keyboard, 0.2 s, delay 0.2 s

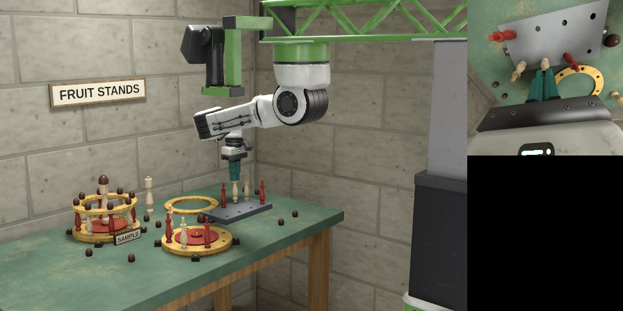R -3 499 1926, 0 100 0, -69 0 -73, 6. Base. Camera 625, 0 21 98, 100 1 0

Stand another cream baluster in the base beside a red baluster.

> a4 r10 s44 x6
